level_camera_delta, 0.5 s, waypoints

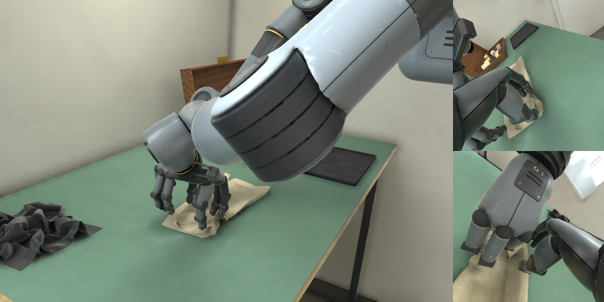R -88 402 765, 2 100 2, -71 3 -70, 42, tips 17 18 124, 26 76 124, 6 76 125, -13 40 66. L -18 405 713, 2 100 2, -51 3 -86, 40, tips 17 -19 124, 26 -75 124, 6 -75 124, -13 -40 67. Base. Camera 1224, 1 34 94, 100 -4 0

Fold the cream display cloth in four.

R498499502500532502501t500500500i500500501m500500500r500499500 L499484492499500499499t500500500i500500500m500500500r500500500
